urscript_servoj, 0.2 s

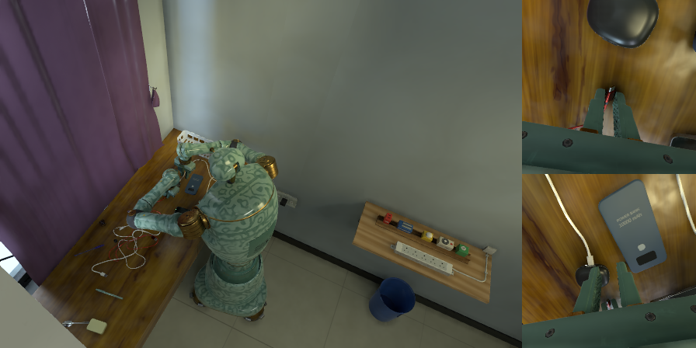R joints 73 16 -67 94 109 -125 10, 492 -31 335, -2 8 -100, -97 -24 0, 22. L joints 73 29 -83 107 87 -110 38, 487 104 271, 22 6 -97, -94 -26 -22, 13. Torso joints 247. Base. Camera -570 743 2120, 35 -50 -80, -71 -69 12
servoj([1.2761, 0.2790, -1.1684, 1.6401, 1.9054, -2.1844, 0.1664]) # right
rq_move(205) # right
servoj([1.2756, 0.4987, -1.4449, 1.8589, 1.5151, -1.9248, 0.6553]) # left
rq_move(225) # left
set_torso([0.247])
set_base([0.000, 0.000, 0.0000])

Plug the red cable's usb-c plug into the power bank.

servoj([1.2759, 0.2779, -1.1678, 1.6369, 1.9048, -2.1842, 0.1641]) # right
servoj([1.2670, 0.4971, -1.4456, 1.8498, 1.5022, -1.9149, 0.6452]) # left
set_base([0.000, 0.000, 0.0001])
